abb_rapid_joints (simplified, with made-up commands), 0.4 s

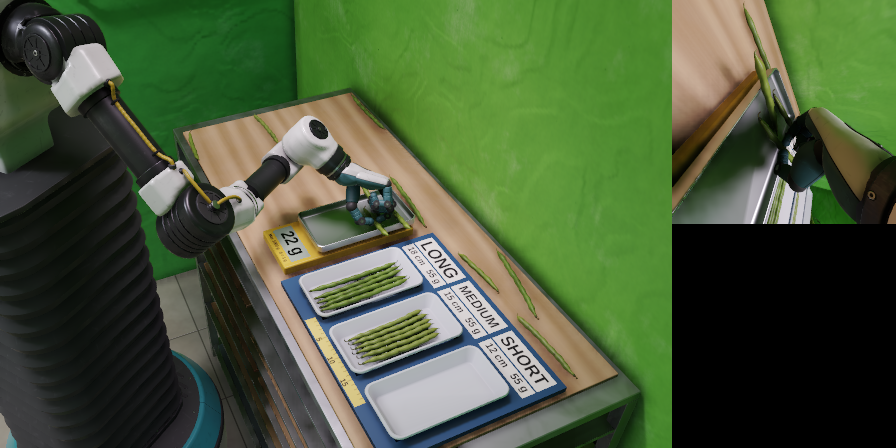R joints -16 49 101 -4 -80 42, 308 -594 54, -36 -47 -81, 80 -60 0, 0, tips 17 35 106, 19 56 108, 7 44 68, -10 41 61, -21 40 55. Torso joints 428. Base. Camera -656 -1059 966, 66 38 -65, 50 -86 0
MoveAbsJ [-16.2,48.7,101.3,-3.8,-79.6,42.4], v10, fine, tool0;
g_MoveTo 0.0;
Set_thumb [17.4,35.1,106.4];
Set_index [18.6,55.7,107.9];
Set_middle [6.8,43.7,67.6];
Set_ring [-9.6,41.0,60.5];
Set_little [-21.1,40.4,54.9];
Set_torso [427.7];
Set_base [0.0,0.0,0.0];

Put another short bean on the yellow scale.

g_MoveTo 7.6;
Set_thumb [17.3,28.9,106.6];
Set_index [17.6,61.9,108.1];
Set_middle [6.8,43.9,67.2];
Set_ring [-9.7,40.9,60.5];
Set_little [-20.7,40.4,55.0];
Set_base [-0.1,-0.1,0.0];
